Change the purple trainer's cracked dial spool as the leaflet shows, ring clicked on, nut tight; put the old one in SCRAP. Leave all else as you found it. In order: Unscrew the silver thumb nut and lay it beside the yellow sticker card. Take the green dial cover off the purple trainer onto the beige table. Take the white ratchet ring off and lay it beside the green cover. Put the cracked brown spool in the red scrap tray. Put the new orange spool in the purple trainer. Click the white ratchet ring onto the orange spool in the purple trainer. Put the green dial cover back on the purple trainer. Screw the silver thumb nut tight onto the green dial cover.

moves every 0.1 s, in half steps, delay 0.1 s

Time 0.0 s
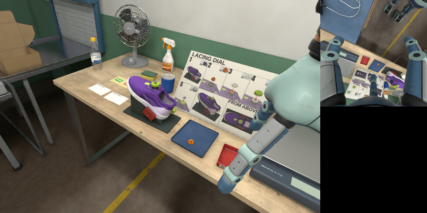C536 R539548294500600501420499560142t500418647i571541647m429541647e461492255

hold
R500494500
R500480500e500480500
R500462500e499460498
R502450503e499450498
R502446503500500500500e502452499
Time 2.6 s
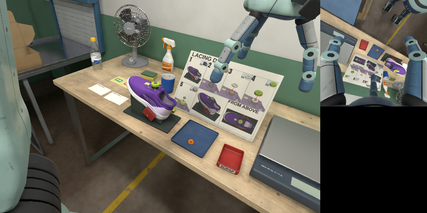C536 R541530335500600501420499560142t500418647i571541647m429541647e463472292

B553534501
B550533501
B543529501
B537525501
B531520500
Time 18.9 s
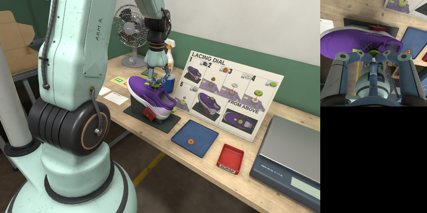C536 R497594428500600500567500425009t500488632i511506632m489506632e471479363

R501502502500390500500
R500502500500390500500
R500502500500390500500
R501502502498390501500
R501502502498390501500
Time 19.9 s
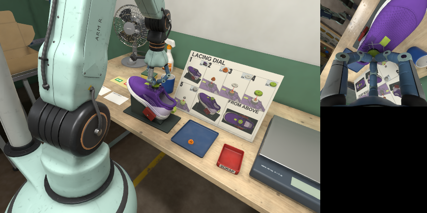C536 R497594428500600500534500594009t500488632i511506632m489506632e471479363

R501502502497392499500
R501502502497390499500
R501502502500390500500
R501502502500390500500
R501502502500390500500
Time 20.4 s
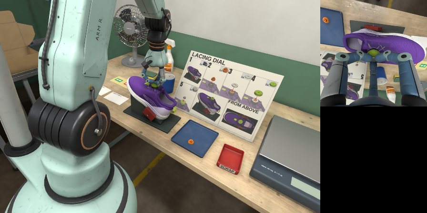C536 R497594428500600500437500578008t500488632i511506632m489506632e471479363

R501502502500392500500
R501502502500390500500
R501502502500388500500i490493492m510496493
R500502500500392500500
R500502500499392498500
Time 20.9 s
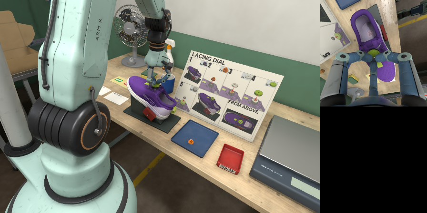C536 R497594428500600500401500485008t500488632i511506632m489506632e471479363

R500502500499390498500
R500502500500416500500
R501502502500458500500
hold
hold
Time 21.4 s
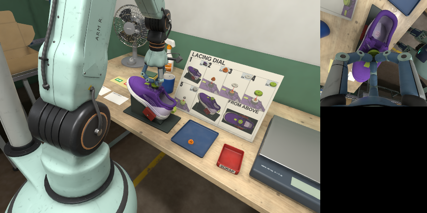C536 R497594428500600500441500419008t500488632i511506632m489506631e471479363

Rt500505497i493494494m507496495
Rt500502499i497498498m503499498
Rt500499500i501500500m499500500
R500502500t500496500i503502500m497502500
Rt500495500i504502500m496502500
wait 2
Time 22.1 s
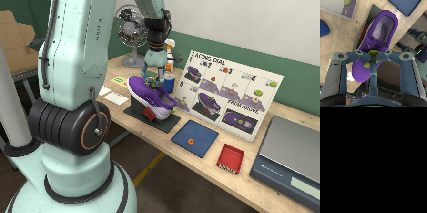C536 R497594428500600500441500419016t500484632i514508632m486508632e471479363

hold
R500500500500508500500t500499501m499501501
R500500500500546500500
R500500500500586500500
R500500500500604500500
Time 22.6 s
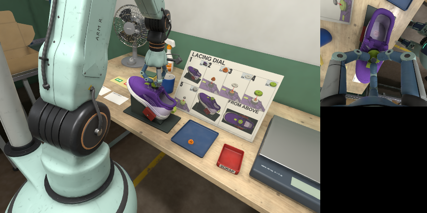C536 R497594428500600500424500435020t500482632i515509632m484509632e471479363

R500500500500608500500
R500500500501610502500
R500500500501610502500
R500500500500610500500
R500500500500608500500
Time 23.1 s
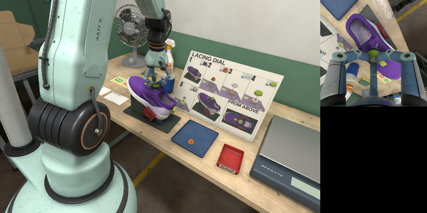C536 R497594428500600500405500532020t500482633i515509632m484509632e471479363

R500500500500608500500
R500500500500608500500
R500500500500612500500
R500500500500610500500
R500500500500608500500
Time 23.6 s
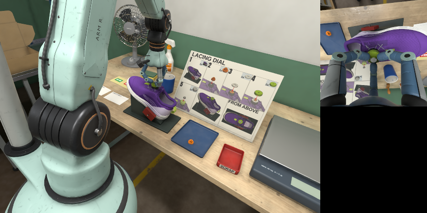C536 R497594428500600500478500597020t500482633i515509632m484509632e471479363

R500500500502612499500
R500500500502608499500
R500500500500608500500
R500500500501608502500
R500500500501608502500
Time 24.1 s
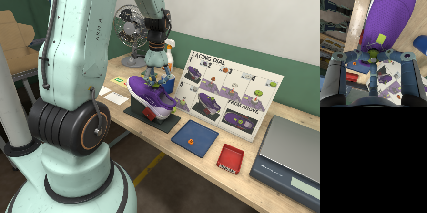C536 R497594428500600500572500569020t500482633i515509632m484509632e471479363

R500500500500610500500
R500500500500610500500
R500500500502610499500
R500500500502610499500
R500500500500610500500
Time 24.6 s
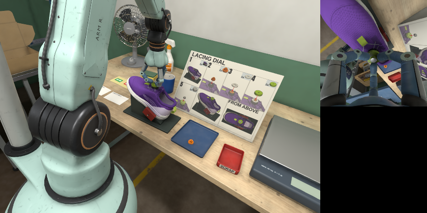C536 R497594428500600500596500473020t500482633i515509632m484509632e471479363

R500500500500608500500
R500500500500610500500
R498500501500608500500
R500500500500610500500
R500500500500604500500
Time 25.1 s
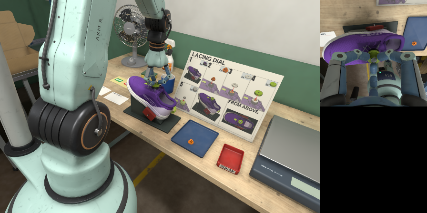C536 R497594428500600500527500404020t500482633i515509632m484509632e471479363

R500500500500564500500
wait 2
R500500500500500500500
hold
Rt500505500i496498500m504498500
hold
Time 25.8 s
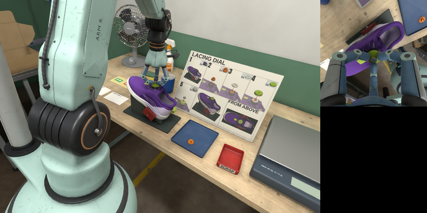C536 R497594428500600500489500401020t500482633i515509632m484509632e472479363

Rt500505500i496498500m504498500
Rt500504500i496498500m504497500
R500500500500492500500t500500499i499500500m501500500
R500500500500454500500t500502497i495497496m505497496
R500500500500414500500t500506495i491495493m509495493
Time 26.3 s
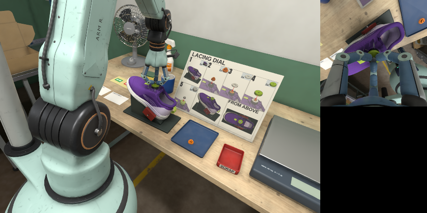C536 R497594428500600500495500400011t500487633i512507633m488507633e472479363

R500500500500394500500t500508495i489493491m511494491
R500500500500392500500
R500500500500392500500
R500500500500390500500
R500500500500388500500
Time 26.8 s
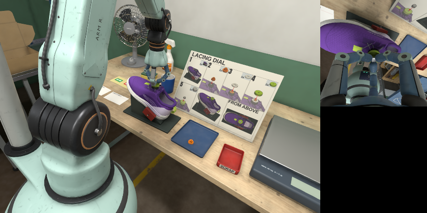C536 R497594428500600500581500441009t500488631i511507632m489506632e471479363

R500500500500392500500
R501500502500390500500
R501500502500388500500
R501500502500390500500
R501502502497392499500
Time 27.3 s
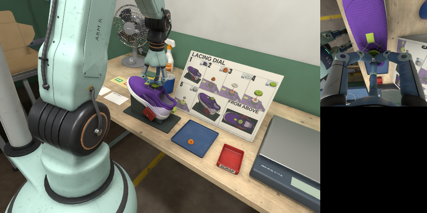C536 R497594428500600500592500538009t500488631i511507632m489506632e471479363

R501502502497390499500
R501500502500390500500
R501500502500390500500
R501502502500390500500
R501502502500390500500
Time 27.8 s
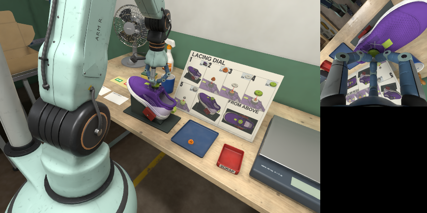C536 R497594428500600500515500599009t500488631i511506632m489506632e471479363

R501502502500390500500
R501502502498390501500
R501502502497392499500
R499502503499392498500
R498502501500390500500
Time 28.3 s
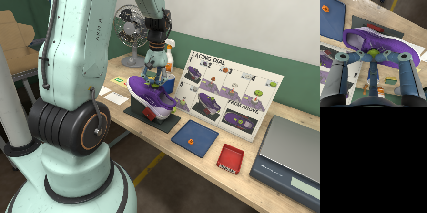C536 R497594428500600500423500564009t500488631i511506632m489506631e471479363

R500502500500390500500
R500502500500390500500
R500502500500388500500
R500502500500390500500
R500502500500390500500
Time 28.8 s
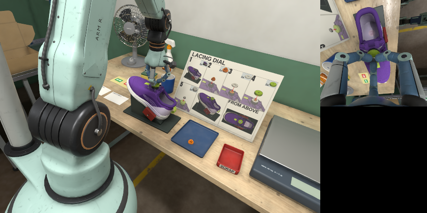C536 R497594428500600500406500466009t500488631i511506632m489506631e471479363

R500502500500400500500i490493492m511496493
R500502500500436500500
R500502500499476498500
hold
hold
